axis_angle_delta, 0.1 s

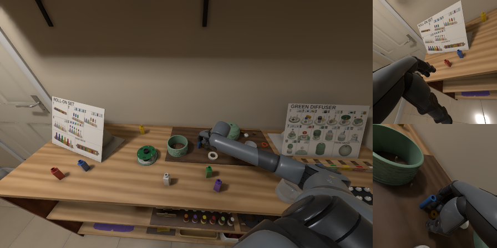R 567 -360 25, -1 0 -100, 100 0 -1, 30, tips 17 24 123, 26 70 124, 6 69 125, -13 40 67. L 427 428 292, -1 1 -100, -100 0 1, 96, tips 17 13 122, 29 -106 123, 6 -107 125, -18 -107 121. Base. Head -25 38. Camera 128 -37 612, 71 -33 -62, -43 -90 0

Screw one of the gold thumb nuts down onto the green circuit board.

right position: 0.0 0.0 0.1; gripper: 2.7; thumb: 0.0 0.1 0.0; index: 0.0 -0.1 0.0; middle: 0.0 -0.1 0.0; ring: 0.0 0.0 0.0
left position: 0.0 0.0 0.0
base: 0.0 0.0 0.0
head: 0.1 0.0
